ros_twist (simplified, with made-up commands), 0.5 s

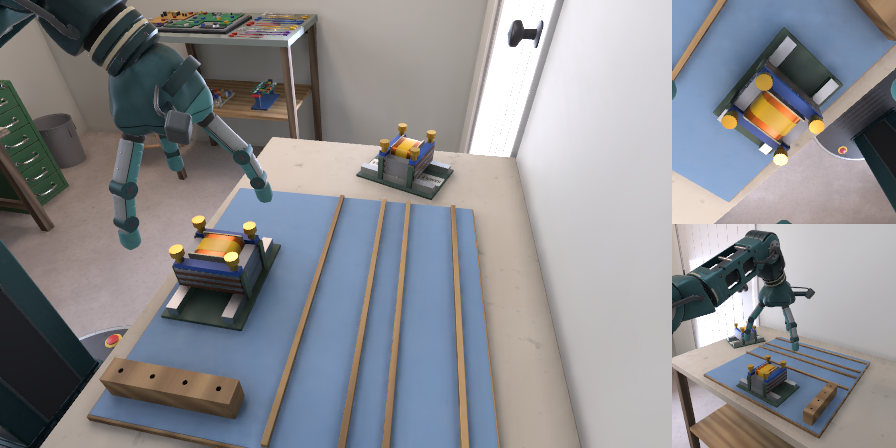R 505 30 196, 0 0 -100, -97 -25 0, 148, tips 0 -85 152, 73 42 152, -73 42 152. Base. Camera 771 -285 455, -21 74 -64, 97 26 -3

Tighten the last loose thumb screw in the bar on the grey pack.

finished: true
